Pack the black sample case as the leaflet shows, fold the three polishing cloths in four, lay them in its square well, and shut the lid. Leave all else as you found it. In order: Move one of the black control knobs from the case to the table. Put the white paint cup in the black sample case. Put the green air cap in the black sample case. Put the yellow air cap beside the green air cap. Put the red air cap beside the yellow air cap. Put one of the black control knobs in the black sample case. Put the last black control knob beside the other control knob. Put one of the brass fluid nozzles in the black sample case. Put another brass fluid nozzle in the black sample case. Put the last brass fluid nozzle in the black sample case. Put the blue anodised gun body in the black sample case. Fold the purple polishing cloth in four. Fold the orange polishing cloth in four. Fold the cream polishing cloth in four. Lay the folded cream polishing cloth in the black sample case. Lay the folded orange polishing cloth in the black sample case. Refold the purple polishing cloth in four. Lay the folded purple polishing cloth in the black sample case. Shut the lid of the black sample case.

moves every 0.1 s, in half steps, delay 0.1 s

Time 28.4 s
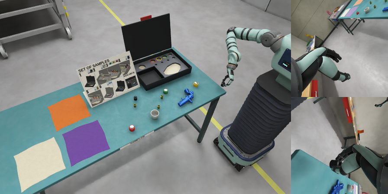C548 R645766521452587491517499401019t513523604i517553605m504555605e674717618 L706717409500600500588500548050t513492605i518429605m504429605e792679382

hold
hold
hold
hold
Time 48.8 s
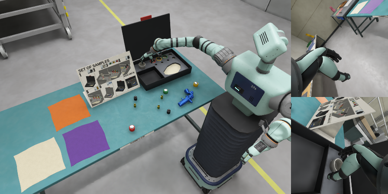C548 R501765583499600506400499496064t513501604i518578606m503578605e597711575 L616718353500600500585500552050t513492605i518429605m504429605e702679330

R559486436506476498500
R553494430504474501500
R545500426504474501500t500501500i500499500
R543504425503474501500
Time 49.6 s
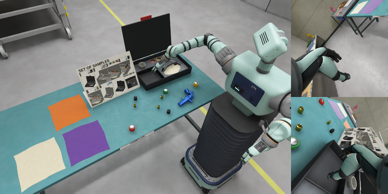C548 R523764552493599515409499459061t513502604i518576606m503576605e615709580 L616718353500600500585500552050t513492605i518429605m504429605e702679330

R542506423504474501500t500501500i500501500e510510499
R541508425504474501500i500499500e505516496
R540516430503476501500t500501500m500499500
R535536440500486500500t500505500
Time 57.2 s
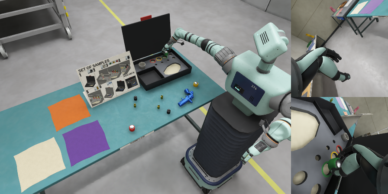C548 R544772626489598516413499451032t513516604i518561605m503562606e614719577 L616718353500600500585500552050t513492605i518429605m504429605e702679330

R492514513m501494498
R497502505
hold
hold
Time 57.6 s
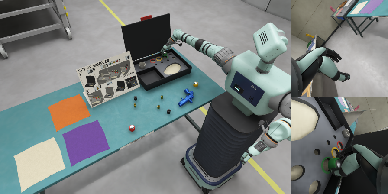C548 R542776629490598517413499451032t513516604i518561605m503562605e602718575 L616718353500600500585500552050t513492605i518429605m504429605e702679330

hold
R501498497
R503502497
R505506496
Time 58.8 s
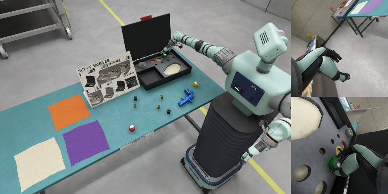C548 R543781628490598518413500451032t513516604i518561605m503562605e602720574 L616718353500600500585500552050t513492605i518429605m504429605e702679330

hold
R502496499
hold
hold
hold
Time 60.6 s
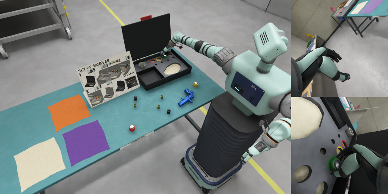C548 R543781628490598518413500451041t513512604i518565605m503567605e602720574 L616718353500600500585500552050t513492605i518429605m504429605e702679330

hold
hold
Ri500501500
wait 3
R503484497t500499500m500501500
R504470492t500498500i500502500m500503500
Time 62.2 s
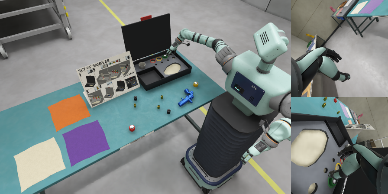C548 R554764610488598518418501442054t513506604i518573605m503573605e635719576 L616718353500600500585500552050t513492605i518429605m504429605e702679330

R549498433497478499500e553524474
R549500433498480501500e551528470
R550500435496480501500e550528467
R552500434496480499500e545530464
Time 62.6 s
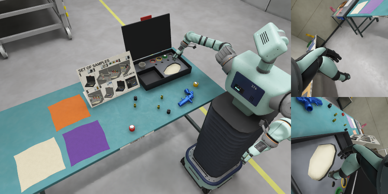C548 R565764596485598517428501431055t513506604i518573605m503573605e648722571 L616718353500600500585500552050t513492605i518429605m504429605e702679330

R549500433497480499500e546520466
R548500434497480499500e542520463
R549500433497478499500e539524460
R549500433498478501500i500501500e541516459
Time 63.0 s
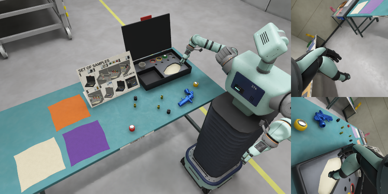C548 R577764579483598513440500420055t513506604i518573605m503573605e659728563 L616718353500600500585500552050t513492605i518429605m504429605e702679330

R550500435499480498500e538518456
R550500435499480498500e537516454
R546508436497480499500e536514455
R542518437497482499500e534510455
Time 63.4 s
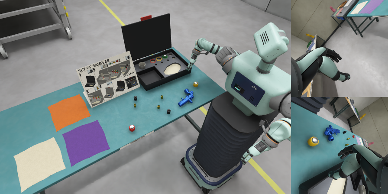C548 R589765565481598511453501412055t513506604i518573605m503573605e668732553 L616718353500600500585500552050t513492605i518429605m504429605e702679330

R537532441497486499500e529514448
R536544442497488499500e524522439
R534548443497488499500e524518439
R531546448497490499500e526504451
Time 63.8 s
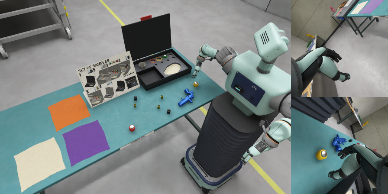C548 R597773551480598508462500407055t513506604i518573605m503573605e675736540 L616718353500600500585500552050t513492605i518429605m504429605e702679330

R523532461500492500500e520492470
R513518477500494500500e513492483
R505508490e504496494
hold
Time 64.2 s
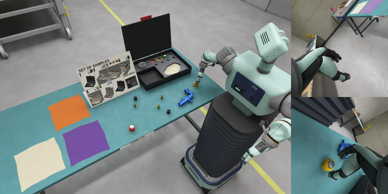C548 R602779544480598508467500405055t513506604i518573605m503573605e679736532 L616718352500600500585500552050t513492605i518429605m504429605e702679330

hold
hold
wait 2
R498500501
hold
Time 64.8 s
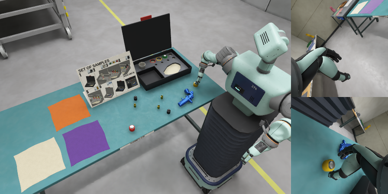C548 R602780544480598507468500405055t513506604i518573605m503573605e680736532 L616718353500600500585500552050t513492605i518429605m504429605e702679330

hold
hold
R499504503
R499512503t500501500i500499500e501496504
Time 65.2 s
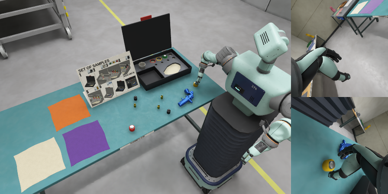C548 R602780544480598507468500405055t513506604i518573605m503573605e679736532 L616718353500600500585500552050t513492605i518429605m504429605e702679330

R498524501m500499500e501494508
R501532502499500498500e499496509
R501524502t500505500i500497500m500498500e500496506
R499514503t500501500i500499500m500499500e500496506
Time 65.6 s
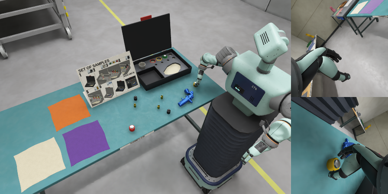C548 R602785544480598507468500405054t513506604i518573605m503573605e679735533 L616718353500600500585500552050t513492605i518429605m504429605e702679330

R498506501e501498504
hold
hold
hold
Rt500503500i500497500m500497500
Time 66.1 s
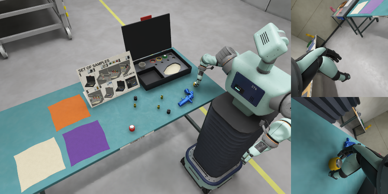C548 R602787544481598507468500405051t513508604i518571605m503572605e679735534 L616718353500600500585500552050t513492605i518429605m504429605e702679330

Rt500505500i500495500m500495500
Ri500495500m500495500
Rt500504500i500495500m500495500
Rt500504500i500495500m500495500
Rt500504500i500495500m500495500
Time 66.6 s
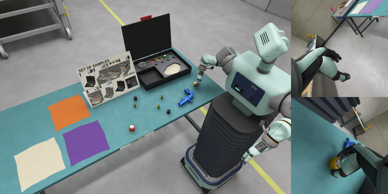C548 R602787544481598507468500405040t513513605i518565605m503566606e679735534 L616718353500600500585500552050t513492605i518429605m504429605e702679330

Rt500504500i500495500m500494500
Rt500501500i500495500m500494500
Rt500503500i500499500m500499500
Rt500509499i499497500m500499499
Rt501515497i499494498m500497498
Ri499493498
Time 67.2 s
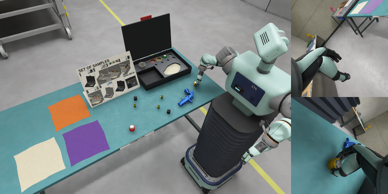C548 R602787544481598507468500405034t513515605i518561606m503562606e679735534 L616718353500600500585500552050t513492605i518429605m504429605e702679330

Rt501515497i500490498m501493498
hold
hold
R497486505500502500500
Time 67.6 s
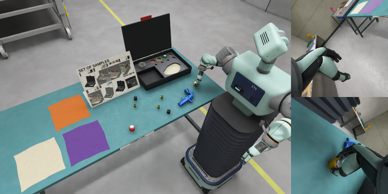C548 R602787544481598507468500405032t513516604i518561605m504562605e679735534 L616718353500600500585500552050t513492605i518429605m504429605e702679330

R495470510500506500500
R489450516498508501500
R479432526500510500500
R467436534500512500500
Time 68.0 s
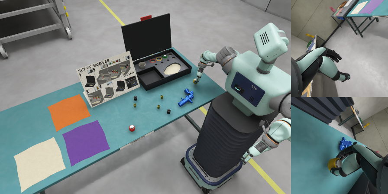C548 R600779547481598507463500407032t513516604i518560605m504562605e680731537 L616718353500600500585500552050t513492605i518429605m504429605e702679330

R455448542498514501500e473484553
R444458548500514500500e463498552
R439464550501512502500e450516546
R437468552501514502500e442534534
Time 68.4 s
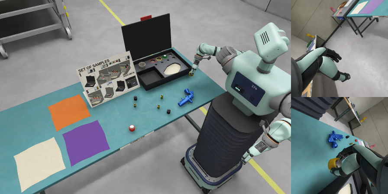C548 R590768557482598509454500411032t513516604i518560605m504562605e675727550 L616718353500600500585500552050t513492605i518429605m504429605e702679330

R438474554501516502500e440526535
R439484558501516502500e445512537
R440492560502518499500e445506537
R440498562502520499500e446506533
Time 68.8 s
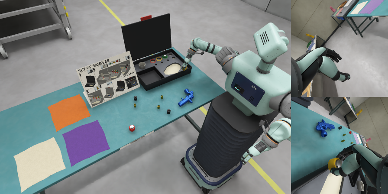C548 R576764569483598510444499417032t513516604i518560605m504562605e662731558 L616718353500600500585500552050t513492605i518429605m504429605e702679330

R440500562503520501500e444506529
R439500562503520501500e443506525
R440500562503520501500e441502524
R440500562503520501500e440500522
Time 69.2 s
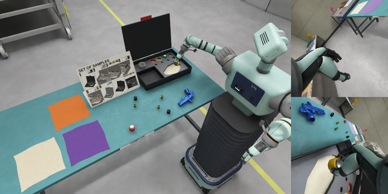C548 R562764583485598513432499426032t513516604i518560605m504562605e649732566 L616718353500600500585500552050t513492605i518429605m504429605e702679330

R440500562503520501500e437500519
R440500562502520499500e434498518
R440498562502520499500
R440500562503520501500
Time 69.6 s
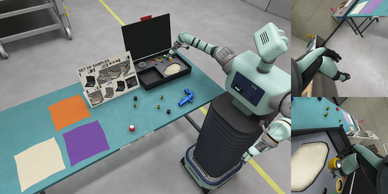C548 R549765597487598514422499437032t513516604i518560605m504562605e634731571 L616718353500600500585500552050t513492605i518429605m504429605e702679330

R442500561504520501500
R444504561504520501500
R448512559503518501500
R458532556
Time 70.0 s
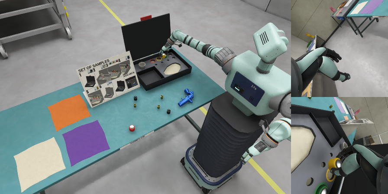C548 R536766611489598516414499449032t513516604i518560605m504562605e618728573 L616718353500600500585500552050t513492605i518429605m504429605e702679330

R468546549
R480540534
R490526520504502499500
R499512509
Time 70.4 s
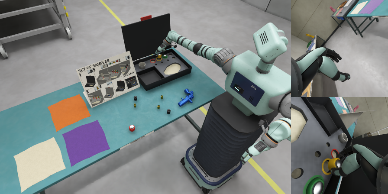C548 R529774620489598516413499452032t513516604i518560605m504562605e600724572 L616718353500600500585500552050t513492605i518429605m504429605e702679330

hold
hold
hold
hold
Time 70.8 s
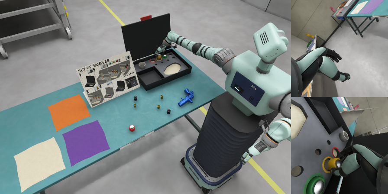C548 R529776621490598518412500452032t513516604i518560605m504562605e597723571 L616718353500600500585500552050t513492605i518429605m504429605e702679330

hold
hold
R503494497
hold
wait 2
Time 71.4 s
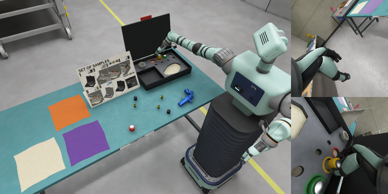C548 R529776621490598518412500452032t513516604i518560605m504562605e598724571 L616718353500600500585500552050t513492605i518429605m504429605e702679330

R499498498
R499502496
R501506496
R501506496
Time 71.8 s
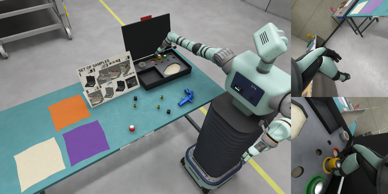C548 R529777621490598518412500452032t513516604i518560605m504562605e597724571 L616718353500600500585500552050t513492605i518429605m504429605e702679330

R501506496
R501506497
R501506497
R501506497
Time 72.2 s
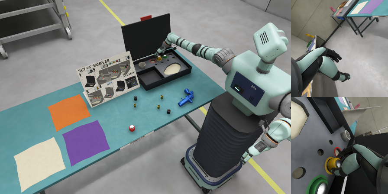C548 R529779620490598518412500452032t513516604i518560605m504562605e597725570 L616718353500600500585500552050t513492605i518429605m504429605e702679330

R502506499
R502506499
R501504497
hold
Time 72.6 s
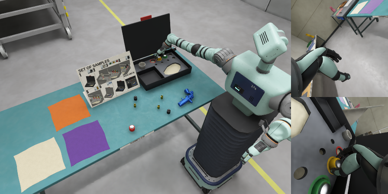C548 R529781620490598518412500452032t513516604i518560605m504562605e596725570 L616718353500600500585500552050t513492605i518429605m504429605e702679330

R502496499
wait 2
Rt501507499i500495499m500497499
Rt499500500i500499500m500499500
Rt500499500i500501500m500501500
Rt500499500i500502500m500502500
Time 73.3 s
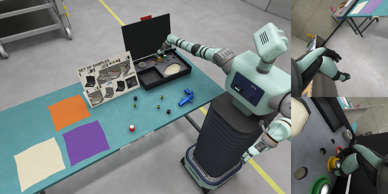C548 R529782620490598518412500452034t513514605i518560605m504562605e595725570 L616718353500600500585500552050t513492605i518429605m504429605e702679330

Rt500499500i500503500m500503500
Rt500498500i500503500m500503500
Rt500496500i500506500m500504500
Ri499505500
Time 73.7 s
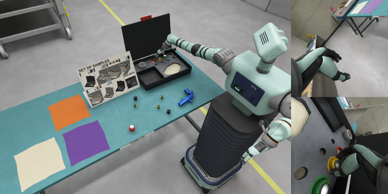C548 R529781620490598518412500452038t513513605i519563605m504565606e595725570 L616718353500600500585500552050t513492605i518429605m504429605e702679330

Rt500498500
hold
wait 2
R503482495t500499500i500501500m500501500
R505466490t500498500i500502500m500503500
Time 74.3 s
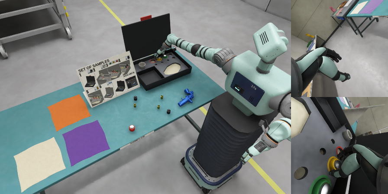C548 R529781620490598518412500452045t513510605i518568605m503568606e595725570 L616718353500600500585500552050t513492605i518429605m504429605e702679330

R510448473t500497500i500503500m500503500
R511434452500498500500
R513438430500496500500t500497500i500503500m500503500
R512448414
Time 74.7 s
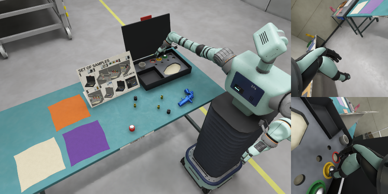C548 R530773616490598518412500452049t513508605i518570605m503570605e607728572 L616718353500600500585500552050t513492605i518429605m504429605e702679330

R507462407498496501500
R500474405
R489486404498496501500e520516491
R485496404498496501500e506522487
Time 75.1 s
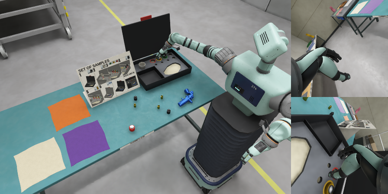C548 R532763595490598519413501450054t513506605i518573605m503573605e621730572 L616718353500600500585500552050t513492605i518429605m504429605e702679330

R482498403498496501500
R482498401498496501500t500499500
R484498400497496499500
R484498400497496499500
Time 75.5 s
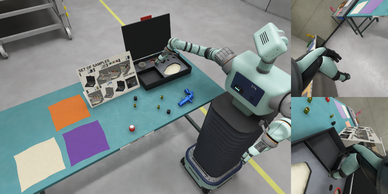C548 R528763573489598519415501448054t513506605i518573605m503573605e622734570 L616718353500600500585500552050t513492605i518429605m504429605e702679330

R482498403498496501500e477516489
R482498403e472518486
R482498403498496501500e468514487
R483498404i500501500m500501500e462512487
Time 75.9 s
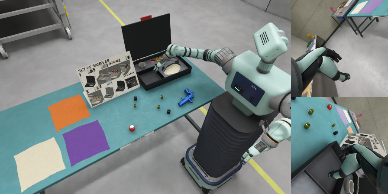C548 R524763551489598518416500446055t513505605i518573605m503573605e617736568 L616718353500600500585500552050t513492605i518429605m504429605e702679330

R483496404e457514485
R481498403498496501500e449514481
R474500408e441514475
R464502411500496500500e434516467
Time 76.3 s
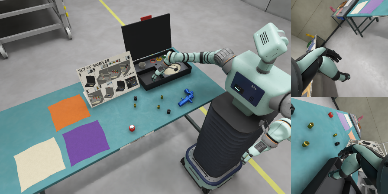C548 R521763532488598518417500445056t513505605i518573605m503574605e607739565 L616718353500600500585500552050t513492605i518429605m504429605e702679330

R458504413500496500500e430516460
R458504413498496501500e432516455
R458504413e434516448
R458504413498496501500e437514443
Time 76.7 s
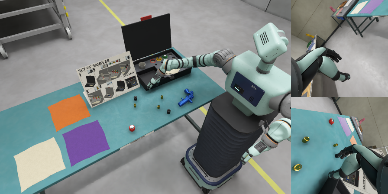C548 R511765509488598518418501442056t513505605i518574605m503574605e592743556 L616718353500600500585500552050t513492605i518429605m504429605e702679330

R458504413e439512438
R459504415e442512433
R459504415498496501500e447510429
R457504413
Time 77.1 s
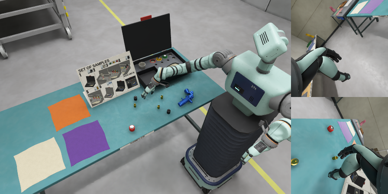C548 R501766489488598517419501441056t513505605i518574605m503574605e578745542 L616718353500600500585500552050t513492605i518429605m504429605e702679330

R457504413501496502500
R458506413
R458506413498496501500
R459506415
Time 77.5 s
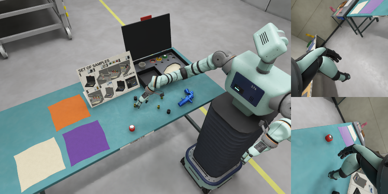C548 R491768470488598518421501439056t513505605i518574605m503574605e566745525 L616718352500600500585500552050t513492605i518429605m504429605e702679330

R460512416499498503500
R460518418499498503500
R462534422
R465544432
